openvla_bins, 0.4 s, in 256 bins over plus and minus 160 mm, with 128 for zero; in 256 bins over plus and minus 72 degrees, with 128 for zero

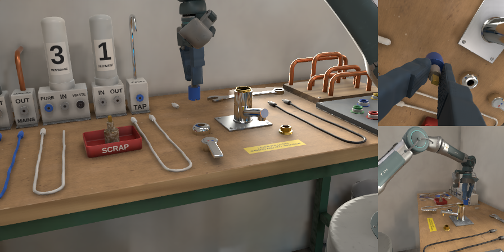R 21 -130 1044, 6 95 30, 50 23 -83, 16. Camera 360, -3 -94 -35

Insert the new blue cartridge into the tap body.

172 100 95 131 201 155 0
